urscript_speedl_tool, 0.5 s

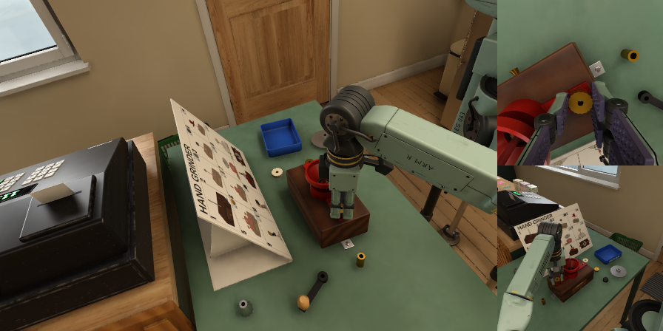R 107 562 424, 0 100 0, -22 0 -98, 25. Base. Camera 672, -12 69 72, 98 17 0

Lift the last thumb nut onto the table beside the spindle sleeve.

speedl(in_tool([0.000, 0.000, 0.000, 0.00, 0.00, -0.37]), a=5)
rq_move(255)
set_base([0.000, 0.000, 0.000])
